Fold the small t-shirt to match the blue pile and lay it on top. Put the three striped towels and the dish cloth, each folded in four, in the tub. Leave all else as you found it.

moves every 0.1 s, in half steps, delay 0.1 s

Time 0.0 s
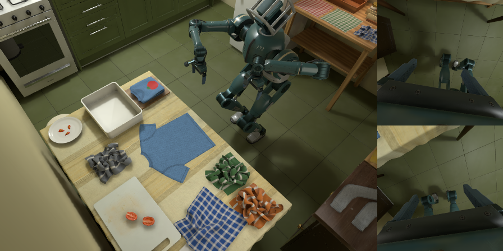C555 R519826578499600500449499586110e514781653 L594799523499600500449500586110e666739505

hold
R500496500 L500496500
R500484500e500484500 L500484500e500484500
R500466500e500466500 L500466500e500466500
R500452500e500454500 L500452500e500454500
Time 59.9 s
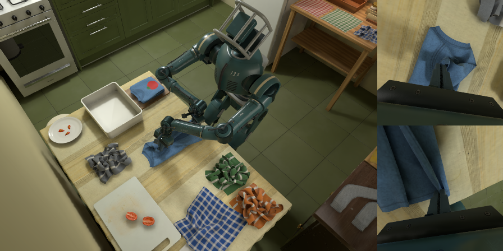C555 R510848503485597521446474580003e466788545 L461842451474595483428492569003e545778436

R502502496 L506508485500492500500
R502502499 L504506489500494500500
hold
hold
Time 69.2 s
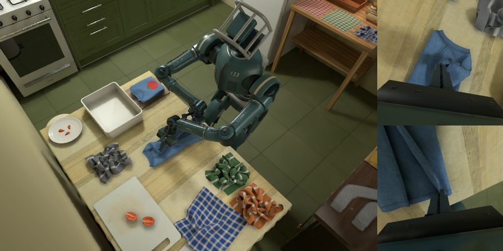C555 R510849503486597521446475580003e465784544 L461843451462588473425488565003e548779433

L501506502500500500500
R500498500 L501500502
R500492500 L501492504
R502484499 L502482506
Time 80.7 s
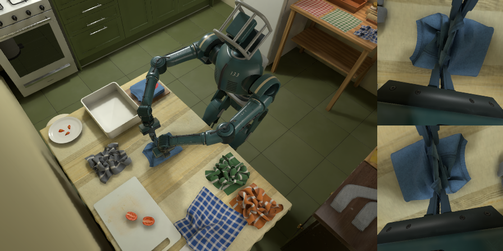C555 R451841466514597478416499445005e460772550 L464839442486597522584500554005e546773433

R496512498 L496514498
R499504498
hold
hold
R500500500
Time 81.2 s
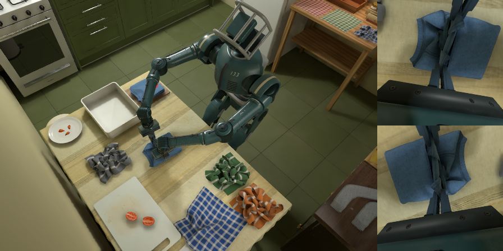C555 R450843465513597478416499445005e460774549 L463842441486597521584500554005e545775436

L499498498
R495498497 L495496497500498503500
R489496493497500503500 L489494493498498504500
R485496489497502505500 L485496489497498505500
R481498487497502505500 L481498487497498505500
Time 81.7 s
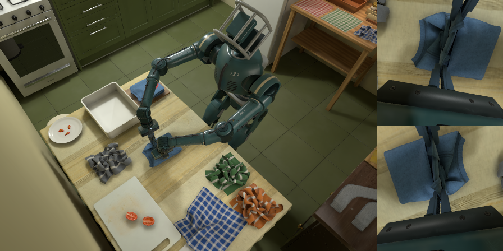C555 R449843465513597477416498445005e461774548 L462841440484597521583502555005e544775436

R481502487 L481504487
R487508490498500501500 L485508492498500501500
R492508494 L491508495
R495506497 L495506497
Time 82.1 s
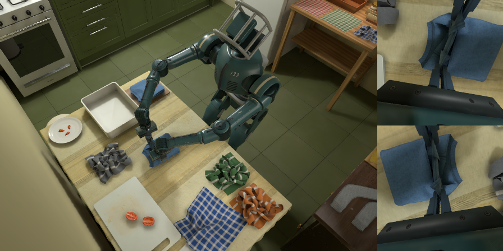C555 R445843462510596476416495446005e462775546 L458842438482596519583505556005e542775439

hold
R499502498
hold
R500500500
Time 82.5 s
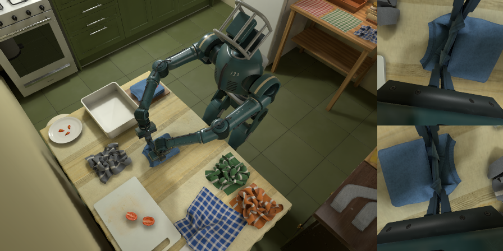C555 R445844462510596476416495446005e462775545 L458843438481596519583505556005e541776441

hold
R498500501500500500521 L499500498500500500520
R497500500 L496500498
R496500498
